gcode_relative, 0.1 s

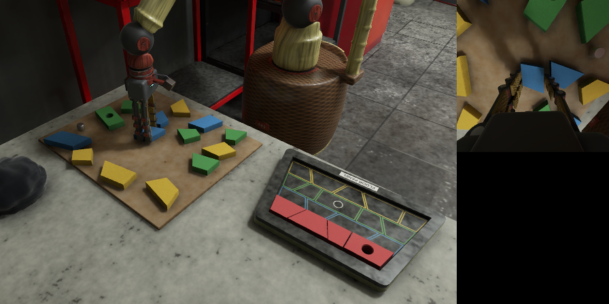R 587 -146 40, 1 0 -100, -91 -42 -1, 50. Base. Camera 1138 609 709, -60 -49 -64, -65 76 2

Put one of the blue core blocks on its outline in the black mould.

G91 G1 X-0.3 Y0.2 Z7.7 A0.0 B0.0 C0.0 S44.5
